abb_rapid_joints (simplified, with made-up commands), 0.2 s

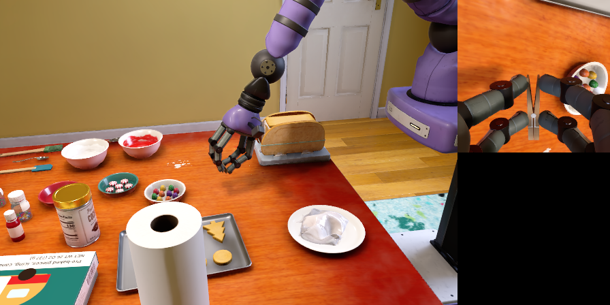R joints -12 47 -3 102 25 5 -30, 661 101 89, 44 8 -89, 86 25 45, 8, tips 19 -12 147, 18 12 147, -18 11 146, -18 -12 147. Torso joints 477. Camera 726 894 527, -9 -88 -46, -99 12 -4
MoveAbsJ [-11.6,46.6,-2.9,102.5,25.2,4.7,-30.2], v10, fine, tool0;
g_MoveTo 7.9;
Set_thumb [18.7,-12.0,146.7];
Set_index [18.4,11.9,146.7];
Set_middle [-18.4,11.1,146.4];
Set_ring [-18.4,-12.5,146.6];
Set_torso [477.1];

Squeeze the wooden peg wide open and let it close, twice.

g_MoveTo 0.0;
Set_thumb [18.7,3.0,140.7];
Set_index [18.4,-8.1,137.7];
Set_middle [-18.4,-7.9,137.4];
Set_ring [-18.4,7.5,137.6];
